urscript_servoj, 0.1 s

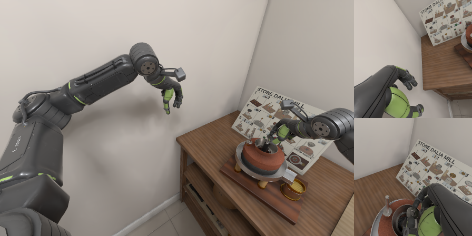R joints 74 30 -63 82 57 -68 59, 636 -87 226, 2 38 -93, 100 -6 -1, 12, tips 17 26 106, 18 63 108, 7 44 67, -10 42 59, -21 40 54. L joints 93 60 -69 105 75 -84 38, 516 280 327, -1 0 -100, -100 10 1, 40, tips 15 -19 125, 24 -74 125, 6 -74 125, -10 -40 66, -22 -39 59. Torso joints 456. Base. Head 28 36. Camera 102 42 621, 72 38 -58, 47 -89 0
servoj([1.2983, 0.5180, -1.0994, 1.4294, 0.9905, -1.1781, 1.0211]) # right
rq_move(223) # right
set_thumb([0.017, 0.026, 0.106]) # right
set_index([0.018, 0.063, 0.108]) # right
set_middle([0.007, 0.044, 0.067]) # right
set_ring([-0.010, 0.042, 0.059]) # right
set_little([-0.021, 0.040, 0.054]) # right
servoj([1.6254, 1.0558, -1.2049, 1.8381, 1.3042, -1.4611, 0.6572]) # left
rq_move(149) # left
set_thumb([0.015, -0.019, 0.125]) # left
set_index([0.024, -0.074, 0.125]) # left
set_middle([0.006, -0.074, 0.125]) # left
set_ring([-0.010, -0.040, 0.066]) # left
set_little([-0.022, -0.039, 0.059]) # left
set_torso([0.456])
set_base([0.000, 0.000, 0.0000])
set_head([0.4839, 0.6209])

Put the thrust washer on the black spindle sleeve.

servoj([1.2937, 0.5171, -1.1013, 1.4272, 0.9860, -1.1741, 1.0212]) # right
rq_move(231) # right
set_thumb([0.017, 0.028, 0.105]) # right
set_index([0.018, 0.060, 0.107]) # right
set_middle([0.006, 0.044, 0.067]) # right
set_thumb([0.015, -0.019, 0.124]) # left
set_little([-0.021, -0.039, 0.059]) # left
set_base([0.000, 0.000, -0.0004])
